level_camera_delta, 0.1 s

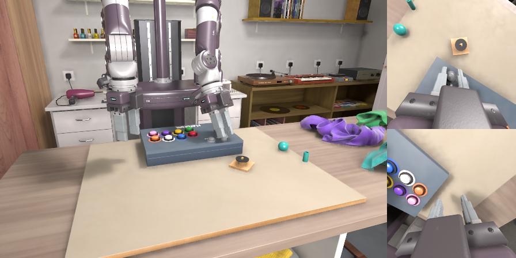R -180 248 642, 0 100 0, -38 0 -92, 45. L 97 271 708, 28 89 -36, -78 0 -62, 24. Base. Camera 353, 0 34 94, 100 0 0

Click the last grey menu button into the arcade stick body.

R500500500 L500503501500500500476 B500500500
